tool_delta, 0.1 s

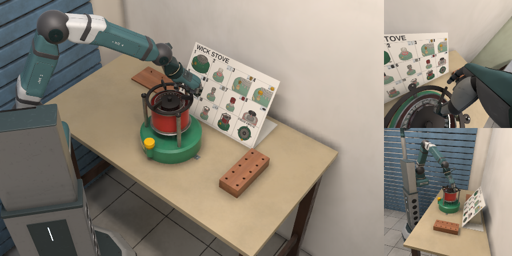R -18 1147 1360, -13 94 32, 96 20 -18, 42, tips 15 8 124, 15 86 125, 6 43 74. Base. Camera 1427, 0 70 71, 100 0 0

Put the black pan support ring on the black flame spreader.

R503488476499495491500t500500500i500500500m500500500 B500500500
